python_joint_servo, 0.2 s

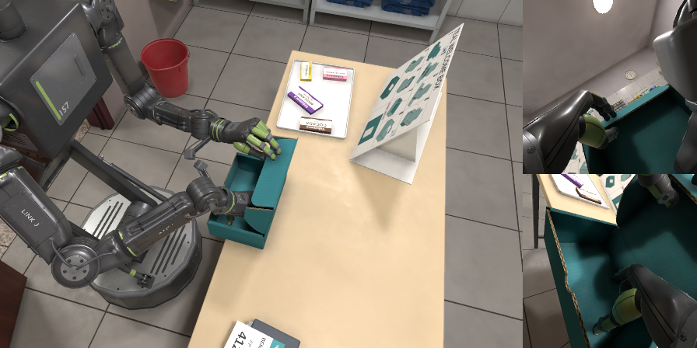R joints 45 24 -58 89 41 -62 13, 528 -41 814, 0 -1 -100, 78 63 -1, 64, tips 14 -5 125, 14 101 125, 6 45 64, -10 43 57, -22 42 52. L joints 7 0 -21 105 -58 -9 58, 566 44 993, 91 -22 -34, -33 9 -94, 18, tips 14 -34 124, 24 -65 126, 6 -68 127, -9 -40 60, -22 -40 54. Torso joints 428. Base. Camera 706 -499 1759, -16 53 -83, 96 29 0
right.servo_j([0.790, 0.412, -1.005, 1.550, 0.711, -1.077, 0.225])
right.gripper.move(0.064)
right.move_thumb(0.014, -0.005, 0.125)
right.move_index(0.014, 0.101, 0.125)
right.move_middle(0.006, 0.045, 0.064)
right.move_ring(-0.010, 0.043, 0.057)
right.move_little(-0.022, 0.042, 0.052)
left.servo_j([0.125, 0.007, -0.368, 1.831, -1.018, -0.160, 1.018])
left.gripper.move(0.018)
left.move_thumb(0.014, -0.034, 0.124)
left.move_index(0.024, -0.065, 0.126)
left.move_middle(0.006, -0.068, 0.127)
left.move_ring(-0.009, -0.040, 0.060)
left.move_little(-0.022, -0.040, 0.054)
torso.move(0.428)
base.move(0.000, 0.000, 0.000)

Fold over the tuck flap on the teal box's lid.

right.servo_j([0.776, 0.412, -1.013, 1.534, 0.708, -1.065, 0.219])
right.gripper.move(0.049)
right.move_thumb(0.015, 0.004, 0.127)
right.move_index(0.014, 0.091, 0.128)
right.move_middle(0.006, 0.045, 0.063)
right.move_little(-0.022, 0.042, 0.051)
left.servo_j([0.156, 0.061, -0.423, 1.819, -0.945, -0.254, 1.006])
left.gripper.move(0.030)
left.move_thumb(0.015, -0.023, 0.125)
left.move_index(0.023, -0.073, 0.126)
left.move_middle(0.006, -0.072, 0.125)
left.move_ring(-0.010, -0.041, 0.064)
left.move_little(-0.022, -0.040, 0.056)
